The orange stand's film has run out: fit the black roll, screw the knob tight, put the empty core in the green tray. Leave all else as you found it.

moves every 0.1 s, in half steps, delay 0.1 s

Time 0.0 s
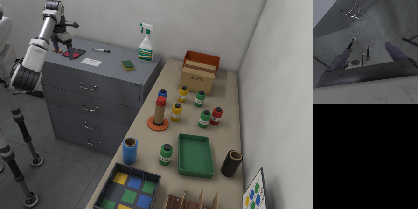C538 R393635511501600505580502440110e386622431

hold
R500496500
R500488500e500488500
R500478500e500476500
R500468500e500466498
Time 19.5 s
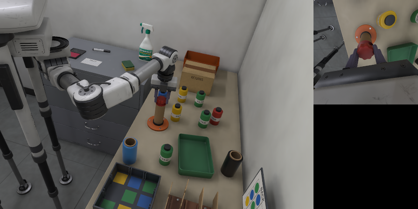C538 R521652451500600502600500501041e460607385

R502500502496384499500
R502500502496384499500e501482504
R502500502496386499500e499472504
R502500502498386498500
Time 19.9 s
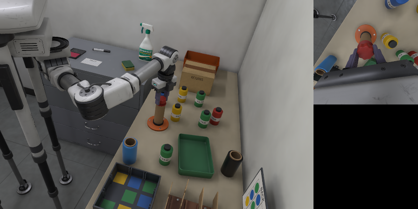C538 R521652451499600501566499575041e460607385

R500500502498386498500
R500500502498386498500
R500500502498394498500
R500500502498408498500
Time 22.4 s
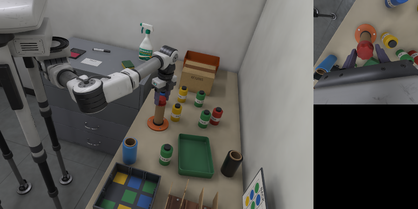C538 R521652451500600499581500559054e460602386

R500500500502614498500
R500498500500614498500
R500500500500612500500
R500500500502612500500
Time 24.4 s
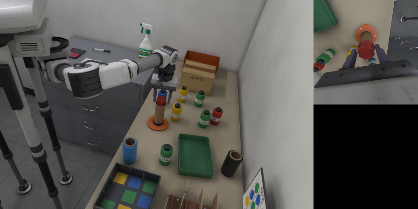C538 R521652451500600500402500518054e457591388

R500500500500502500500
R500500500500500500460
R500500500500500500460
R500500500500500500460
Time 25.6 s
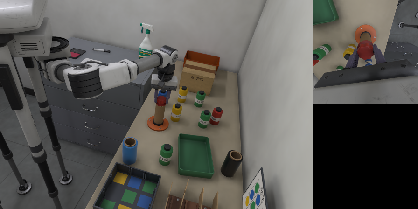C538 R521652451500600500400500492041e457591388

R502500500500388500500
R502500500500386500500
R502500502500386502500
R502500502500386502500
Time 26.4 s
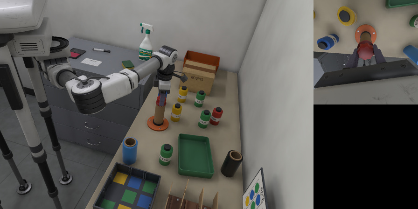C538 R521651451500600501515501401041e459603385

R502500502498386500500
R502500502498386500500e509510506
R502500502498384500500e501484504
R502500502498384500500
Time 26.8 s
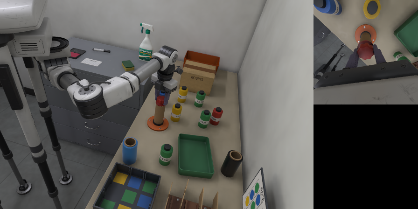C538 R521651451500600501583500444041e460607385

R502500502498386500500
R503500504498386500500
R503500504498386500500e503492504
R502500502498384500500e501478506
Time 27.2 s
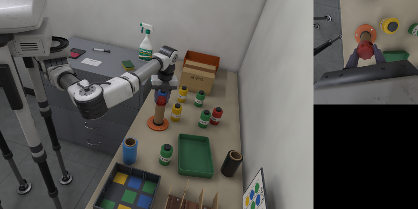C538 R521651451500600501597500524041e460608385

R502500502498384500500
R502500502498386500500
R500500502498386500500e507506505
R500500502498386500500e501484504
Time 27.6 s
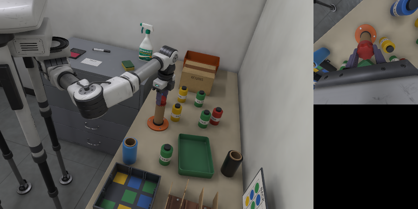C538 R521651451500600501548499588041e460607385

R500500502498384500500
R500500502498388500500
R500500502498404500500
R500500502498424498500
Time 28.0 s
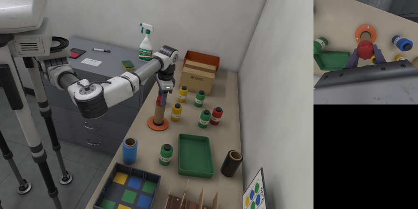C538 R521651451500600501469499595041e461607385

R502500502498456498500
R502500502498484498500
hold
hold
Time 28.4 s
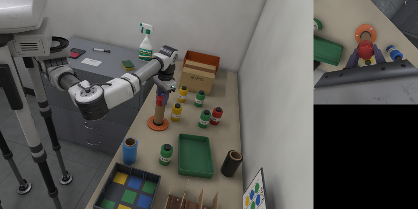C538 R521651451500600501445499583041e461609385

R502500502498500498513
hold
hold
hold
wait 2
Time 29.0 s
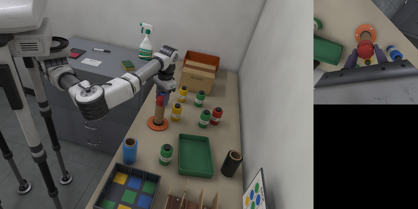C538 R521651451500600501444499583054e461609386

R498500498500516500500
R498500498500544500500
R500500500500574500500
R500498500500596500500
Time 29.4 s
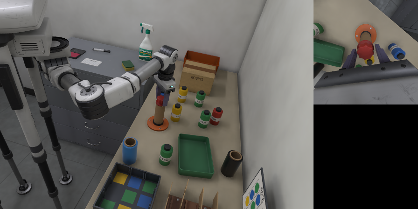C538 R521651451500600500457500590054e461608386

R500500500500608498500
R500500500500612498500
R500500500500612500500
R500500500502612500500
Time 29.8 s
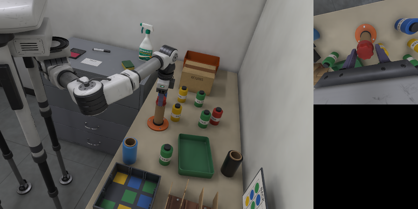C538 R521651451500600500530500595054e460604386

R500500500502614498500
R500500498500614498500
R500498500500614498500
R500500500500612500500
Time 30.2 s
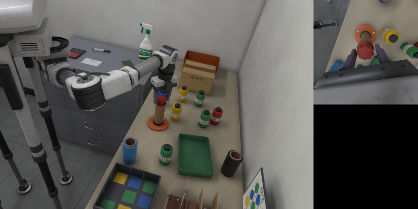C538 R521651451500600500591500542054e459599386

R500500500502612500500
R500500500502614498500e491464508
R500500500500614498500
R500500500500612500500e500496502
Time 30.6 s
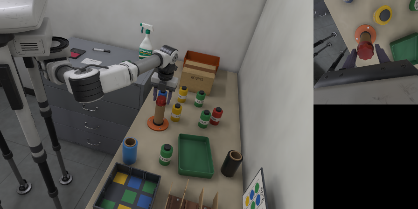C538 R521651451500600500592500461054e457592387

R500500500500612500500
R502500500500612498500e500502498
R500498500500614498500e502508498
R500500500500614498500
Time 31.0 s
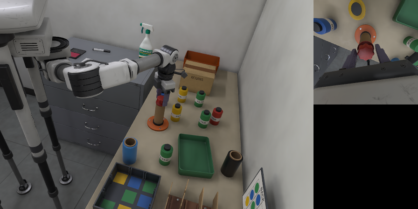C538 R522651451500600500534500406054e457591388

R500502498500612500500e500504498
R500500500500612500500e502508498
R500500500502614498500
R500500500500614498500e498496500
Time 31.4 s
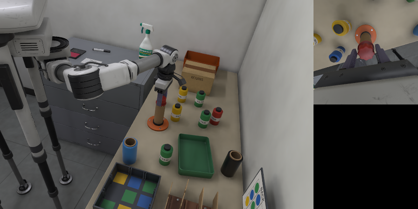C538 R521651451500600500454500411054e457592387

R498500500500612500500e502504500
R500500502500612500500
R500500500500604498500e498492502
R500500500500588498500e502510498
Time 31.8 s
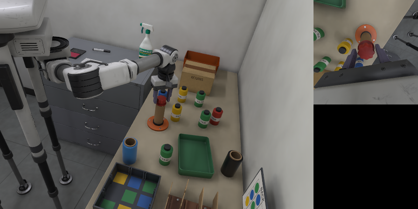C538 R521651451500600500403500475054e457590388

R500500500502560500500
R502500500500528500500
hold
R500500500
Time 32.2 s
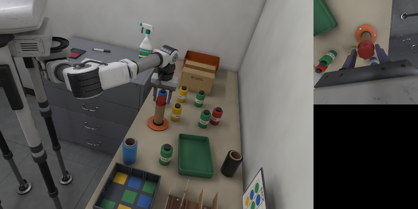C538 R521651451500600500402500520054e457591388

R500500500500498500460
R500500500500498500460
R500500500500500500460
hold
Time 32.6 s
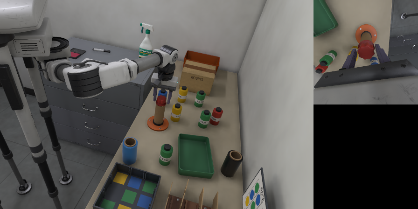C538 R521651451500600500402500520054e457590388

R500500500500500500460
R502500500500500500490
R502500500500484500490
R502500500500458500490
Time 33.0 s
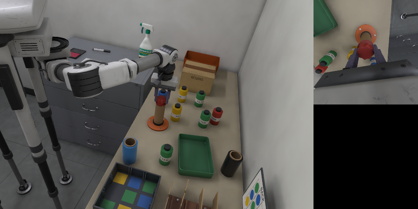C538 R521651451500600500402500520041e457590388

R502500500500428500500
R502500500500404502500
R502500500500390502500e509534494
R502500500500386502500
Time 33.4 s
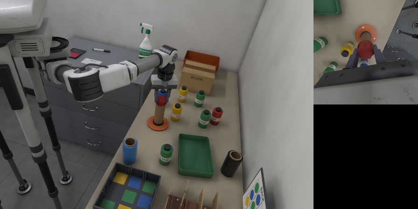C538 R521651451500600500404500473041e458594387

R502500500498386502500
R504500499498386502500
R504500499498386502500
R504500499498386502500
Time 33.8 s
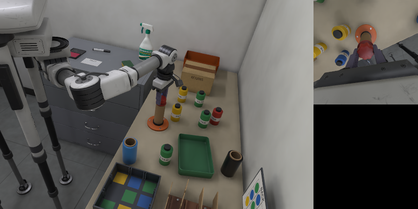C538 R521651451501600501455501411041e459600385

R504500501498384502500
R504500501496384501500
R504500501498386500500e511522504
R504500501498386500500e509508506
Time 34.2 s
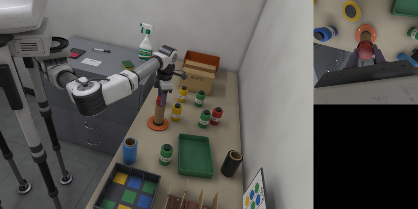C538 R521651451500600501535501406041e460605385

R504500501496386501500e503486505
R505500503498386500500
R503500504498384500500
R503500504498384500500
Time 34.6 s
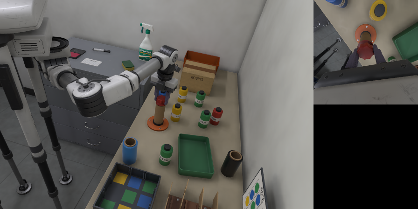C538 R521651451500600501593501462041e460606385

R503500504498386500500e501484504
R503500504498386500500
R503500504498384500500
R501500504498384500500
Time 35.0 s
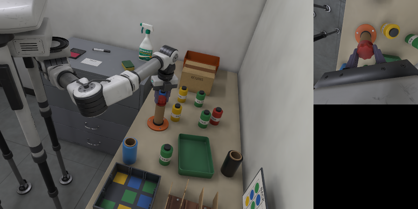C538 R521651451500600501590500543041e460606385

R501500504498386500500e501484504
R501500504498386500500e498480502
R500500502498384500500
R500500502498384500500
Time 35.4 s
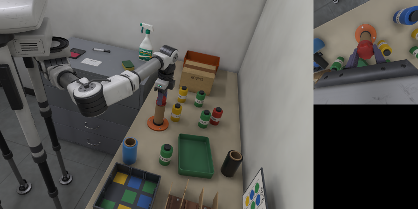C538 R521651451500600501529499596041e460605385

R500500502498396500500
R500500502498412500500
R500500502498440500500
R500500502498472500500
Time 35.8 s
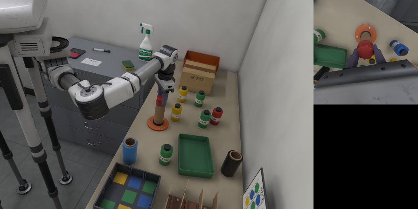C538 R521651451500600501456499590041e461609386

hold
hold
R500500500498500500513
hold
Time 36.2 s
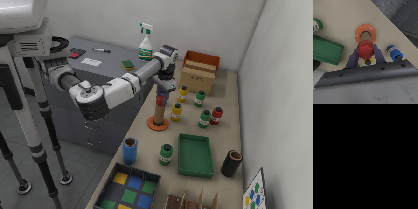C538 R521651451500600501445499583041e461609386

hold
hold
hold
hold
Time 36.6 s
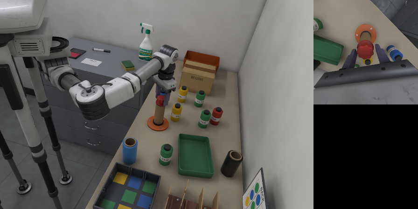C538 R521651451500600500445500583054e462609386

R500500500500506500500
R500500500500530498500
R500500500500558498500
R500500500500584500500
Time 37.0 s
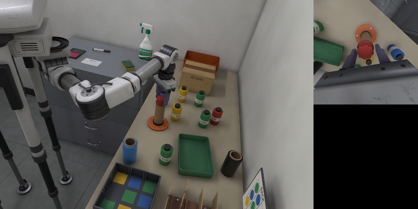C538 R521651451500600500452500588054e461609386

R500500500502602500500
R500500500502612498500
R500500500500614498500
R500500500500612500500
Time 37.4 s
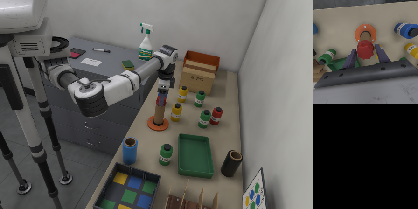C538 R521651451500600500521500598054e460605386

R500500500500612500500
R500498500502614498500
R500500500502614498500
R500500500500612498500
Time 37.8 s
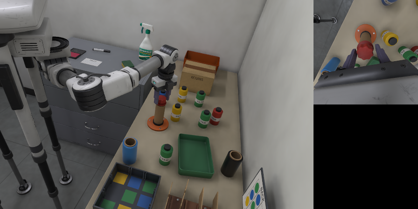C538 R521651451500600500586500551054e459600386

R500500500500612500500
R500500500500614500500
R500500498500614498500
R500500500500612498500
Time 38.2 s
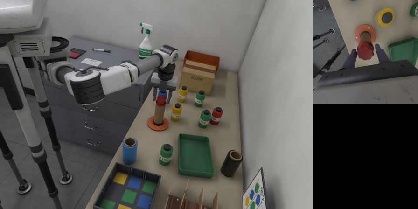C538 R521651451500600500596500471054e458594387

R500500500502612498500e496492501
R500500500502614498500e498500498
R500500498500614500500e498496500
R500498500500612500500e502504500
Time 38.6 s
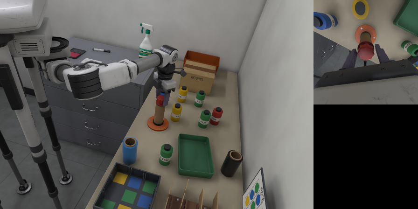C538 R521651451500600500543500410054e457591387

R500500500500612498500
R500500500500612498500e502504500
R500500500500614500500e502506498
R500500502502614500500
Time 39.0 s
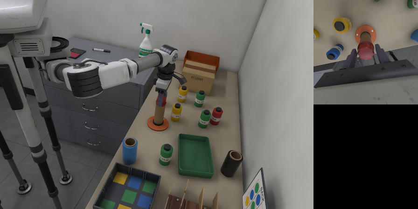C538 R521651451500600500462500407054e457591387

R500500500500612498500e498494502
R500500498500612498500e502506500
R500502500500610500500
R500500500500596500500
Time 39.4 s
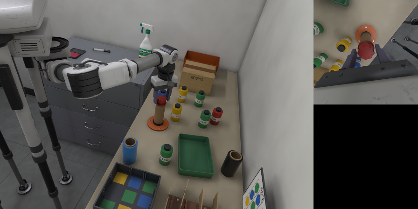C538 R521651451500600500406500465054e457591387

R500498500500576498500
R500498500500544500500
R500500500
hold
